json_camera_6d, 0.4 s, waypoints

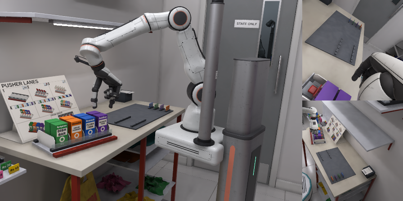R -235 20 1407, -14 98 11, 64 0 77, 53, tips 21 13 177, 21 114 178, 9 62 106, -14 57 94, -30 56 84. Base. Camera 513, 5 -97 -22
{"arm": {"position": [-0.235, 0.020, 1.407], "rotation": [-0.758, -0.174, 0.629, 0.638, 0.003, 0.770], "gripper": 0.053, "thumb": [0.021, 0.013, 0.177], "index": [0.021, 0.114, 0.178], "middle": [0.009, 0.062, 0.106], "ring": [-0.014, 0.057, 0.094], "little": [-0.030, 0.056, 0.084]}, "base": [0.000, 0.000, 0.000]}

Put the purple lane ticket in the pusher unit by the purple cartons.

{"arm": {"position": [-0.234, 0.020, 1.409], "rotation": [-0.758, -0.174, 0.629, 0.638, 0.003, 0.770], "gripper": 0.044, "thumb": [0.022, 0.021, 0.177], "index": [0.022, 0.104, 0.178], "middle": [0.009, 0.062, 0.103], "ring": [-0.014, 0.057, 0.092], "little": [-0.030, 0.056, 0.082]}, "base": [-0.017, 0.020, 0.000]}
